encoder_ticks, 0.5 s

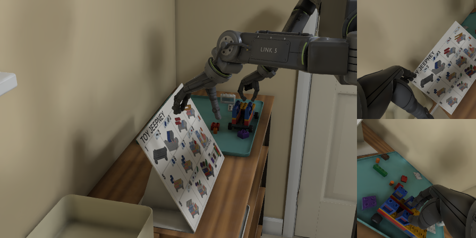R joints 69 95 -126 133 -4 -49 104, 304 -378 901, 1 -1 -100, 96 -29 1, 18, tips 12 23 104, 20 54 105, 5 54 105, -8 36 47, -19 35 43. L joints 117 74 -120 121 78 -49 28, 482 258 1119, 0 0 -100, -91 42 0, 81, tips 13 10 103, 18 -89 104, 3 -90 105, -11 -90 102, -24 -88 86. Torso joints 832. Base. Camera 465 1296 1570, 6 -91 -41, -100 -6 -1
2836,3128,619,3556,2000,1489,3226,18,12,23,104,20,54,105,5,54,105,-8,36,47,-19,35,43,3382,2885,681,3430,2935,1493,2362,81,13,10,103,18,-89,104,3,-90,105,-11,-90,102,-24,-88,86,832,0,0,2048

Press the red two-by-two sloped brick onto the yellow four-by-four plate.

2865,2955,743,3496,2253,1254,3334,27,13,19,104,19,59,105,5,59,105,-8,34,55,-18,34,48,3384,2886,682,3431,2937,1491,2361,81,13,10,103,18,-89,104,3,-90,105,-11,-90,102,-24,-88,86,831,0,0,2048
